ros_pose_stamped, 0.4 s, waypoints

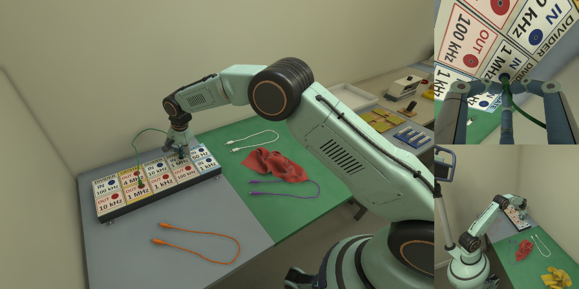R 662 -59 71, 17 -9 -98, 92 -34 19, 7, tips 0 -16 132, 13 7 131, -3 3 131. Base. Camera 182 381 671, 43 -62 -66, -82 -58 1
pose: {position: {x: 0.6623, y: -0.0592, z: 0.0706}, orientation: {x: 0.818, y: 0.567, z: 0.043, w: 0.085}}
gripper: {position: 0.0071}
thumb: {thumb_x: 0.0000, thumb_y: -0.0156, thumb_z: 0.1316}
index: {index_x: 0.0131, index_y: 0.0068, index_z: 0.1313}
middle: {middle_x: -0.0033, middle_y: 0.0027, middle_z: 0.1309}
base: {forward: 0.0000, left: 0.0000, turn_left: 0.000}

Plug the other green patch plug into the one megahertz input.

pose: {position: {x: 0.6613, y: -0.0588, z: 0.0564}, orientation: {x: 0.819, y: 0.567, z: 0.040, w: 0.083}}
gripper: {position: 0.0000}
thumb: {thumb_x: 0.0000, thumb_y: -0.0065, thumb_z: 0.1265}
index: {index_x: 0.0010, index_y: 0.0001, index_z: 0.1230}
middle: {middle_x: 0.0069, middle_y: -0.0043, middle_z: 0.1223}
